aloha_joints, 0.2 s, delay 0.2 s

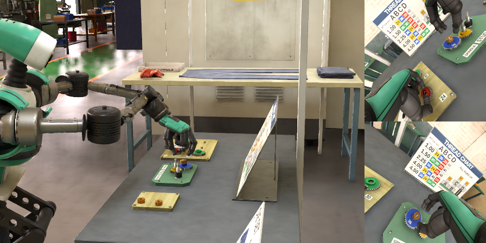R joints 102 1 -86 74 45 -92 88, 615 93 75, 6 -1 -100, 96 -29 6, 35, tips 15 22 124, 24 72 126, 6 72 125, -10 40 65, -22 39 59. L joints 104 67 -97 96 88 -45 1, 609 284 15, 0 0 -100, -88 48 0, 9, tips 18 -29 107, 18 -63 108, 6 -44 66, -10 -40 59, -21 -40 54. Torso joints 142. Camera 497 -1736 619, 6 97 -23, 100 -7 -2
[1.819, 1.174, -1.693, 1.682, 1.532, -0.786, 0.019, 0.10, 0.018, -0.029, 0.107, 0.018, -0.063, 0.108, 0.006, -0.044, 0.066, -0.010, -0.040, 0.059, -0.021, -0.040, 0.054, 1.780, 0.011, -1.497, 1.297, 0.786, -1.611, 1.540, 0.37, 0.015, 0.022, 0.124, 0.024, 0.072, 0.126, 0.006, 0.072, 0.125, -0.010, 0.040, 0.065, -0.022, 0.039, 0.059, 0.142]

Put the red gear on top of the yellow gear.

[1.873, 1.183, -1.655, 1.711, 1.526, -0.873, 0.081, 0.00, 0.017, -0.031, 0.105, 0.019, -0.057, 0.106, 0.006, -0.045, 0.064, -0.010, -0.041, 0.059, -0.021, -0.041, 0.052, 1.778, 0.385, -1.472, 1.755, 0.840, -1.573, 1.439, 0.37, 0.015, 0.022, 0.124, 0.024, 0.073, 0.125, 0.007, 0.072, 0.125, -0.010, 0.040, 0.066, -0.022, 0.040, 0.059, 0.142]
